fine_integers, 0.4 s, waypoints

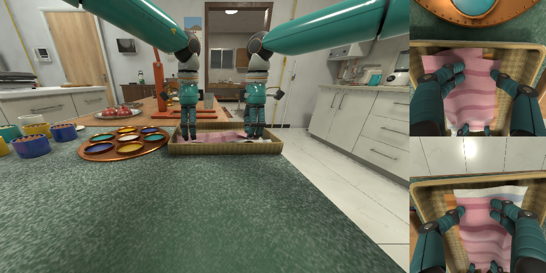R 613 -149 25, 0 -1 -100, -100 0 0, 44, tips 0 -31 146, 12 29 146, -12 29 147. L 607 44 25, 1 -1 -100, 100 0 1, 44, tips 0 31 145, 12 -30 146, -12 -30 147. Base. Head 0 22. Camera 190 0 181, 93 0 -37, 0 -100 0
61306,-14855,2543,22239,-22162,110,4360,0,-3126,14587,1151,2950,14624,-1152,2938,14670,60735,4394,2503,22170,22113,-23,4383,0,3101,14527,1152,-2965,14633,-1151,-3018,14661,0,0,0,-16,3848

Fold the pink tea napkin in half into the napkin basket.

61686,-14850,2442,22177,-22098,-33,1951,0,-1759,14589,1151,1768,14686,-1152,1701,14666,61199,4410,2447,22306,22259,-335,2087,0,1842,14528,1152,-1843,14630,-1151,-1774,14664,-5,23,1,2,3825
